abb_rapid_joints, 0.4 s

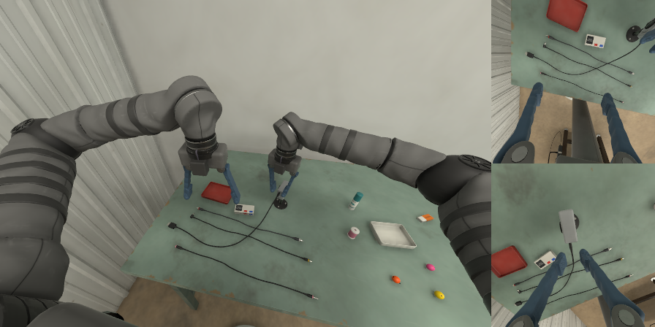R joints 91 15 -91 84 -123 109 -126, 545 -4 151, -1 0 -100, -33 -94 1, 28. L joints 97 49 -76 129 -120 128 -136, 374 182 264, 0 0 -100, 13 -99 0, 124. Camera 104 20 618, 76 18 -62, 23 -97 0
T_ROB_R: MoveAbsJ [91.4,14.6,-91.2,84.1,-123.2,109.2,-126.4], vmax, fine, tool0;
T_ROB_R: g_MoveTo 28.3;
T_ROB_L: MoveAbsJ [96.9,49.0,-75.7,128.9,-119.6,127.8,-136.2], vmax, fine, tool0;
T_ROB_L: g_MoveTo 124.0;

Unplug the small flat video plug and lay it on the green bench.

T_ROB_R: MoveAbsJ [90.7,14.4,-91.2,83.7,-123.7,108.3,-126.0], vmax, fine, tool0;
T_ROB_L: MoveAbsJ [96.8,49.1,-75.7,128.9,-119.5,127.8,-136.2], vmax, fine, tool0;
